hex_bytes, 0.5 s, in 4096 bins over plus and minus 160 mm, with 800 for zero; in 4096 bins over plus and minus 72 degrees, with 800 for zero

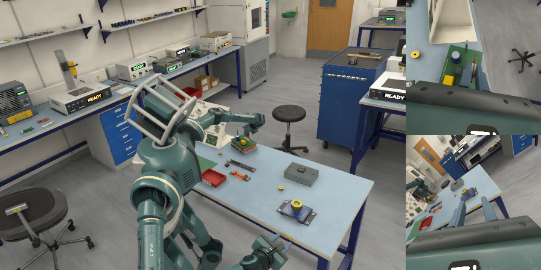R 187 870 702, 64 31 70, 62 32 -71, 36. L 183 981 1694, -34 72 61, 88 0 48, 11. Base. Camera 1883, -6 50 87, 99 12 0

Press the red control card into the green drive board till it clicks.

800800800800800800ABE79F80F86E800800800FFF800800800
